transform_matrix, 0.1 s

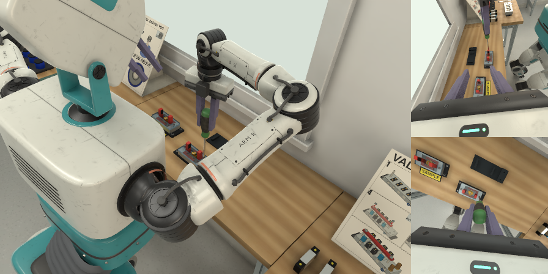R 421 -23 192, 0 0 -100, 16 -99 0, 29. L 452 243 238, 10 -76 -64, -99 -8 -7, 60. Base. Camera -213 -504 844, 60 45 -66, 64 -77 6
right matrix: 0.987 0.163 0.000 0.421 0.163 -0.987 -0.003 -0.023 0.000 0.003 -1.000 0.192; gripper: 0.029
left matrix: -0.001 -0.994 0.105 0.452 -0.641 -0.080 -0.763 0.243 0.767 -0.068 -0.638 0.238; gripper: 0.060
base: 0.000 0.000 0.000

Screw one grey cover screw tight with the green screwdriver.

right matrix: 0.778 0.628 0.002 0.421 0.628 -0.778 -0.002 -0.023 0.000 0.003 -1.000 0.192; gripper: 0.000
left matrix: -0.002 -0.994 0.105 0.452 -0.641 -0.079 -0.763 0.243 0.768 -0.069 -0.637 0.238
